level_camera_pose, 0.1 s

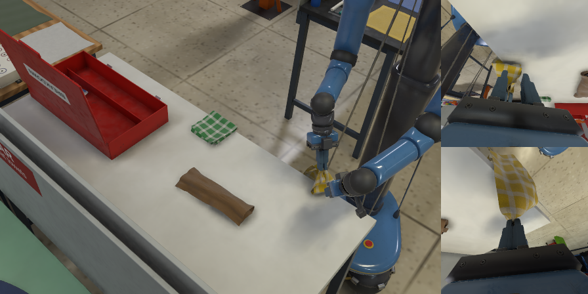R 381 1194 1063, 9 90 -43, 97 1 22, 4. L 403 1199 957, -12 85 51, -97 0 -23, 30. Base. Camera 1305, 2 72 69, 100 -3 0
R595799516509590457597501522004 L601800489488585551403500477030 B500500500

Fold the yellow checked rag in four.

R595798516509590457597501522005 L600800490488585552403500477030
